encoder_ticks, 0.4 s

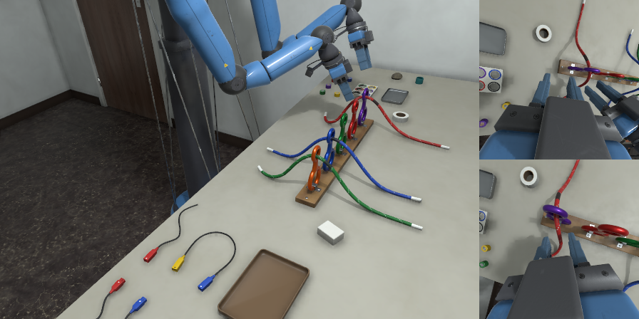R joints -51 17 95 -11 -87 22, 451 184 890, 41 21 -89, 47 -88 1, 36. L joints 29 2 125 26 -109 -13, 461 324 947, 43 -23 -87, 0 -97 26, 35. Torso joints 676. Base. Camera 811 -989 1442, -48 67 -56, 83 55 -6
1462,2244,3127,1924,1056,2294,36,2379,2075,3471,2338,809,1898,35,676,0,0,2048

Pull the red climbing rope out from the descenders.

1471,2247,3089,1934,1098,2295,6,2379,2076,3470,2338,809,1898,35,675,0,0,2048
